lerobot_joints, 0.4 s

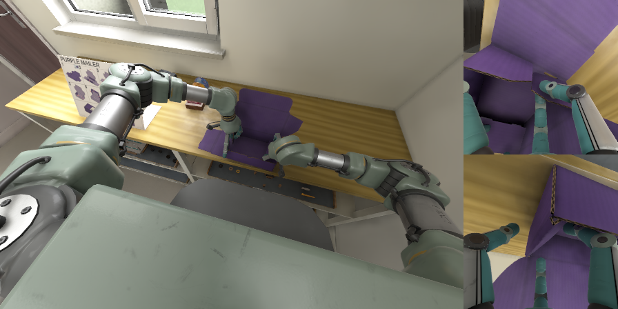R joints 59 28 -90 115 58 -103 46, 502 -79 69, 55 3 -83, 21 96 17, 75, tips 0 -45 147, 41 23 147, -39 23 147. L joints 81 28 -109 87 100 -69 -41, 536 131 49, 8 -10 -99, 55 83 -4, 73, tips 0 7 145, 102 -59 122, -8 -5 146. Torso joints 420. Base. Head 15 59. Camera 89 17 659, 49 13 -86, 26 -97 0
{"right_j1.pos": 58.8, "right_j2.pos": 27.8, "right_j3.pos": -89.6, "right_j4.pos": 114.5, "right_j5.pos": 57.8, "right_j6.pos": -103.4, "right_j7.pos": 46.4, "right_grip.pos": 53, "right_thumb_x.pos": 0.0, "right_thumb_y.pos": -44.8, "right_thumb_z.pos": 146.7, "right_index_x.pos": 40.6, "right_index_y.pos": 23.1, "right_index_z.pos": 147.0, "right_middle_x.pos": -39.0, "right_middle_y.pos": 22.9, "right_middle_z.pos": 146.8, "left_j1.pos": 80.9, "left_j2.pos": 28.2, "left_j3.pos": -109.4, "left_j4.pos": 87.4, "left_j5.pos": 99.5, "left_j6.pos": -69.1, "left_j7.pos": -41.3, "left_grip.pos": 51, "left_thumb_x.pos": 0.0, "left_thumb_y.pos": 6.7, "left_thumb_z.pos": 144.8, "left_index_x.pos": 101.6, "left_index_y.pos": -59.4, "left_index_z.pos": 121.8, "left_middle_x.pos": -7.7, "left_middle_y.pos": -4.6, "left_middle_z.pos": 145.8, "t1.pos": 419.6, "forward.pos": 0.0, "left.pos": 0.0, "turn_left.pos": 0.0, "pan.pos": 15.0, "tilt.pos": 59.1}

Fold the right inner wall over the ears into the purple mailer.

{"right_j1.pos": 53.8, "right_j2.pos": 27.0, "right_j3.pos": -87.9, "right_j4.pos": 116.5, "right_j5.pos": 53.5, "right_j6.pos": -112.4, "right_j7.pos": 65.3, "right_grip.pos": 53, "right_thumb_x.pos": 0.0, "right_thumb_y.pos": -44.5, "right_thumb_z.pos": 146.5, "right_index_x.pos": 40.8, "right_index_y.pos": 20.8, "right_index_z.pos": 146.0, "right_middle_x.pos": -38.6, "right_middle_y.pos": 22.8, "right_middle_z.pos": 146.8, "left_j1.pos": 80.1, "left_j2.pos": 28.2, "left_j3.pos": -109.5, "left_j4.pos": 87.0, "left_j5.pos": 98.0, "left_j6.pos": -68.3, "left_j7.pos": -41.5, "left_grip.pos": 41, "left_thumb_x.pos": 0.0, "left_thumb_y.pos": 1.8, "left_thumb_z.pos": 142.5, "left_index_x.pos": 101.0, "left_index_y.pos": -58.0, "left_index_z.pos": 123.2, "left_middle_x.pos": 1.9, "left_middle_y.pos": 5.2, "left_middle_z.pos": 139.0, "t1.pos": 419.8, "forward.pos": 0.0, "left.pos": -0.1, "turn_left.pos": 0.0, "pan.pos": 14.9, "tilt.pos": 59.1}
